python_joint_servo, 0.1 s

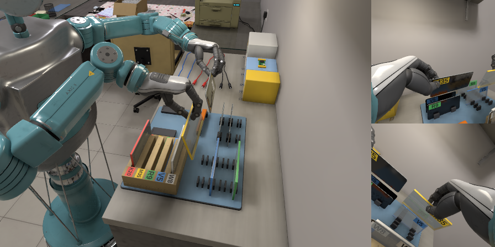R joints 100 30 -72 107 39 -81 64, 609 -75 202, 44 5 -90, 89 13 44, 2, tips 17 40 122, 23 57 124, 5 56 123. L joints 87 60 -69 111 50 -32 83, 608 162 188, 37 -70 -61, -90 -12 -41, 0, tips 18 -42 121, 24 -55 124, 6 -54 122. Torso joints 269. Base. Camera 751 -537 586, -24 72 -65, 95 31 0
right.servo_j([1.751, 0.518, -1.248, 1.860, 0.677, -1.422, 1.121])
right.gripper.move(0.002)
right.move_thumb(0.017, 0.040, 0.122)
right.move_index(0.023, 0.057, 0.124)
right.move_middle(0.005, 0.056, 0.123)
left.servo_j([1.513, 1.048, -1.211, 1.944, 0.871, -0.556, 1.444])
left.gripper.move(0.000)
left.move_thumb(0.018, -0.042, 0.121)
left.move_index(0.024, -0.055, 0.124)
left.move_middle(0.006, -0.054, 0.122)
torso.move(0.269)
base.move(0.000, 0.000, 0.000)

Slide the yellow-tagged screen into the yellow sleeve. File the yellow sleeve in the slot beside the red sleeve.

right.servo_j([1.750, 0.519, -1.247, 1.859, 0.679, -1.422, 1.120])
right.gripper.move(0.000)
right.move_thumb(0.019, 0.057, 0.115)
right.move_index(0.021, 0.048, 0.120)
right.move_middle(0.005, 0.048, 0.118)
left.servo_j([1.433, 1.085, -1.152, 2.045, 0.694, -0.551, 1.557])
left.move_thumb(0.019, -0.059, 0.113)
left.move_index(0.021, -0.047, 0.121)
left.move_middle(0.005, -0.047, 0.119)
